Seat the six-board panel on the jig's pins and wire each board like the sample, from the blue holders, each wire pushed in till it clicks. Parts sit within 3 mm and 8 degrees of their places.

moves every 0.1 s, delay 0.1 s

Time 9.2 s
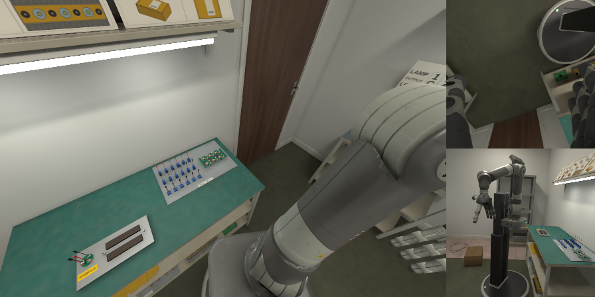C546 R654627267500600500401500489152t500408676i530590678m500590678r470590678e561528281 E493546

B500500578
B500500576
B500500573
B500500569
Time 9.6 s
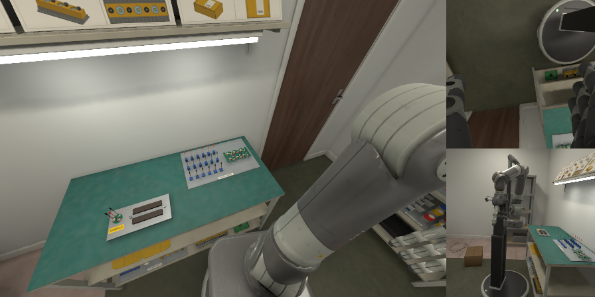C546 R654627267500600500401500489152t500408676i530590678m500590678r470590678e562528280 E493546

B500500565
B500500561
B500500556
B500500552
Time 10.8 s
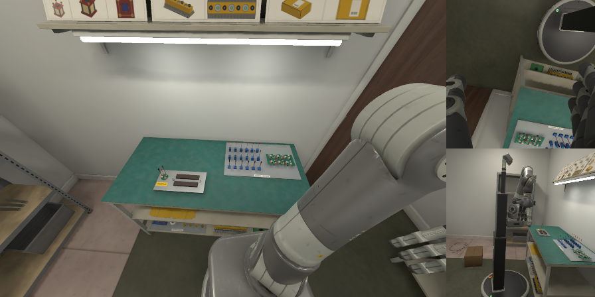C546 R654627267500600500401500489152t500408676i530590678m500590678r470590678e561528280 E493546

hold
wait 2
R501500502499498500500
R502501504499495500500
R503502508498493500500
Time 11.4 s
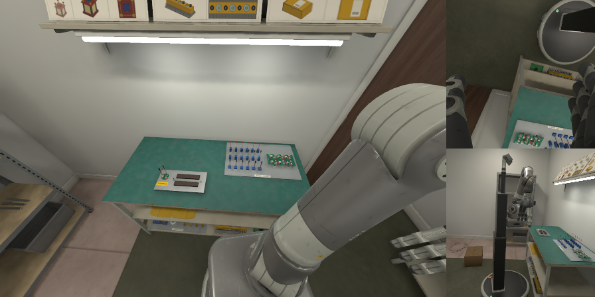C546 R655627267500600499401500487152t500408676i530590678m500590678r470590678e561528281 E493546

R505502511497490500500
R506502514496487501500
R506504516496484501500
R507505519495481501500
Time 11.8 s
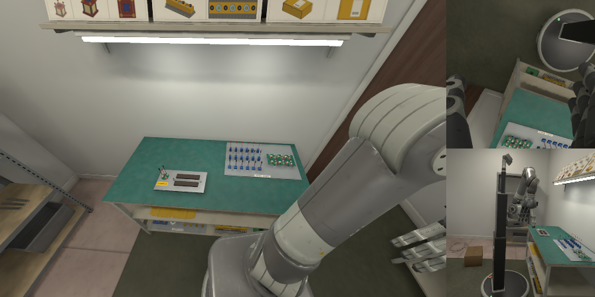C546 R657628272499600494405498470152t500408676i530590678m500590678r470590678e563530285 E493546

R508506522495479501500
R509508526494477502500e509506511
R509509529494474503500
R508510532494472503500
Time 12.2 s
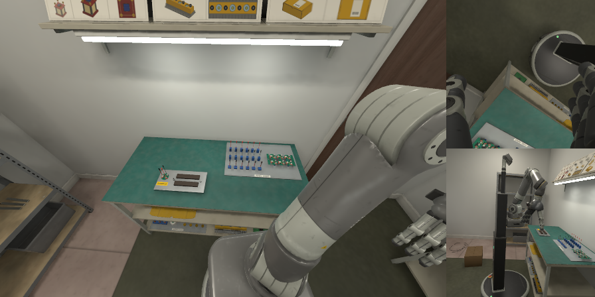C546 R661631282500599486421491440152t500408676i530590678m500590678r470590678e567533291 E493546

R508512535494470504500
R507514538493469505500e511511517
R507517541493467505500e511512516
R505519544494465506500e510513518
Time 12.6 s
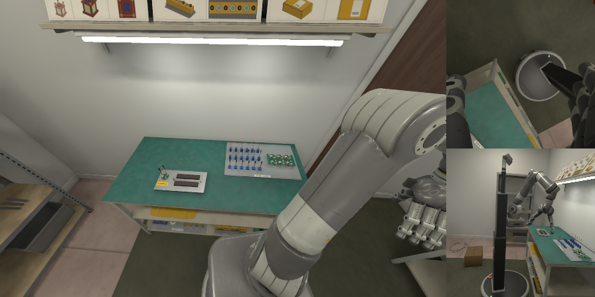C546 R664637298501597476458479412152t500408676i530590678m500590678r470590678e572538298 E493546

R502520547494464507500e510514519
R501522550494463507500e510515519
R498525551495462508500e510516519
R495527553495461509500e510517519
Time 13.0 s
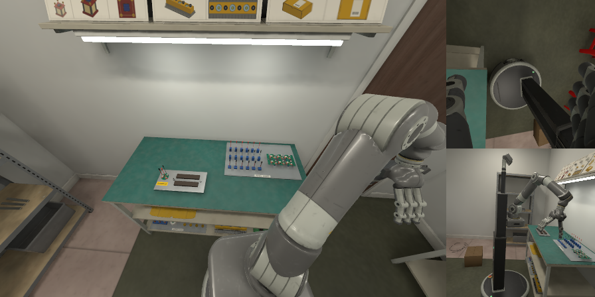C546 R666647319506595468515468407152t500408676i530590678m500590678r470590678e577545307 E493546

R492528554495461510500e510519519
R489529555495461510500e510519518
R486530555496461510500e509519517
R483530554497461511500e509520517
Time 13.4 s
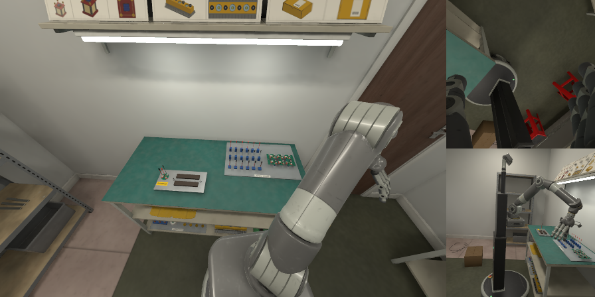C546 R663658340510593466564467431152t500408676i530590678m500590678r470590678e581552314 E493546

R480530554498462511500e508521516
R478530553498462511500e508521515
R475529551499463511500e508521514
R474527550500464510500e507521513
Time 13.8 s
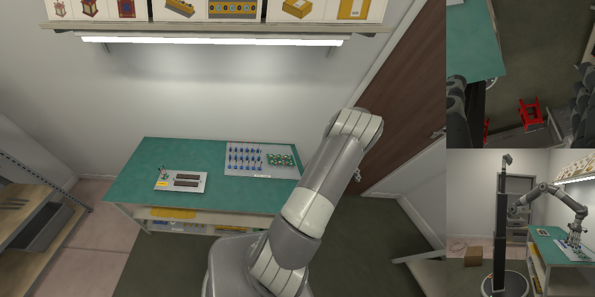C546 R653673368514594469598482490152t500408676i530590678m500590678r470590678e586565323 E493546

R473525548500465510500e507521512
R471524546501467510500e507521511
R471522543502468509500e506520510
R472520540502469509500e505520509
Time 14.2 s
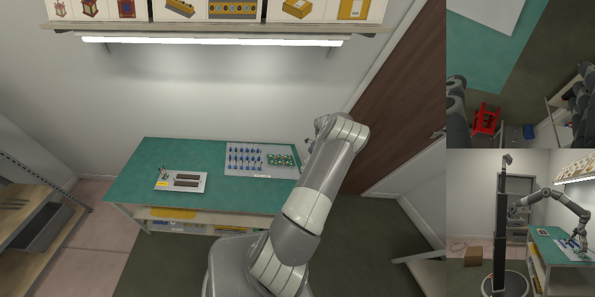C546 R641684389513596476591497541152t500408676i530590678m500590678r470590678e589575329 E493546

R472517537503471508500e506518508
R474515535503474507500e505518507
R475513532503475507500e504518507
R476512529504477507500e504516505
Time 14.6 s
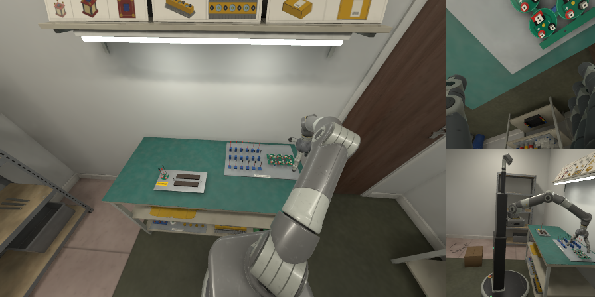C546 R629692406510598485564505576152t500408676i530590678m500590678r470590678e590584333 E493546

R479510527504479506500e504516504
R481508524504481505500e503514504
R483507521504482504500e503512503
R485506518504484504500e503511502
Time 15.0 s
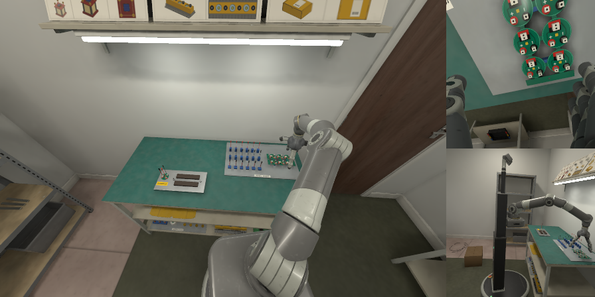C546 R620696418505600492536505593152t500408676i530590678m500590678r470590678e592591335 E493546

R487504516503487503500e503511501
R489503514503489503500
R492503511503491502500
R493503508502492502500
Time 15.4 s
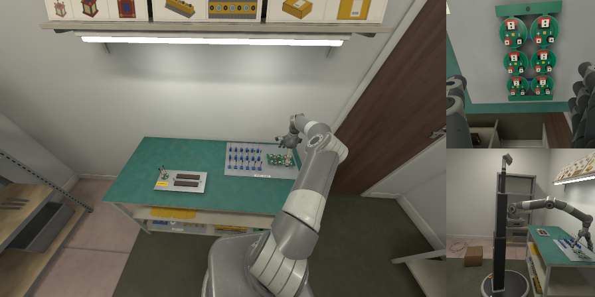C546 R615698425502600497516502599152t500408676i530590678m500590678r470590678e592595336 E493546

R494501507502494502500
R496501505502496501500
R498501502
hold
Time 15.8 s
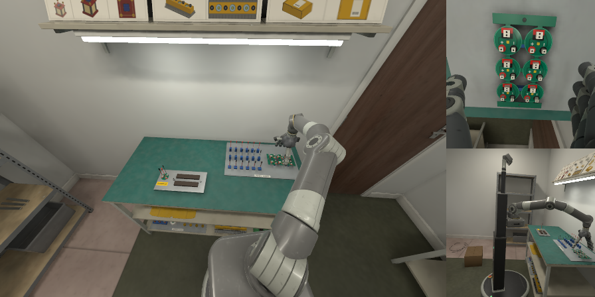C546 R613699428500600500508500600152t500408676i530590678m500590678r470590678e592596337 E493546

hold
hold
R501504500t500508500i500492500m500492500r500492500
R501509500t500512500i500488500m500488500r500488500
R501514500t500511500i500489500m500489500r500489500
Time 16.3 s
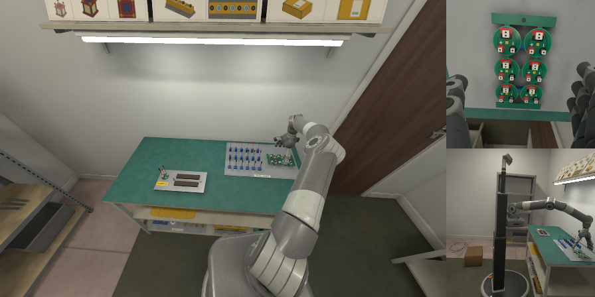C546 R613701428500600500508500600144t500415677i530582679m500582679r470582679e592597337 E493546

R501516500t500509499i500490499m500490499r500490499e504513501
R501516500t500507499i500496499m500496499r500496499e504513501
R502517500t500507500i500496500m500496500r500496500
R501517501t500498500i500499500m500499500r500499500
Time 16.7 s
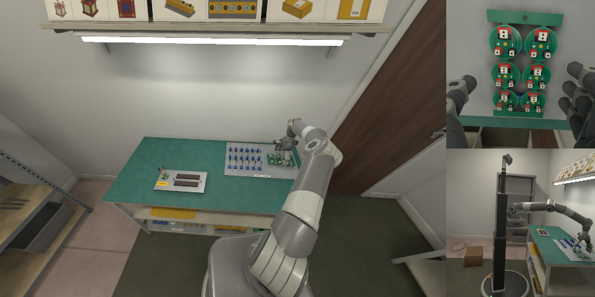C546 R613708428500600500508500600126t500424676i530574678m500574678r470574678e593603338 E493546

R500517500t500501502i500495501m500495501r500495501
R500514500t500502499i500497500m500497500r500497500
R500511500t500502500i500499500m500499500r500499500
R500507500t500507500i500497500m500497500r500497500
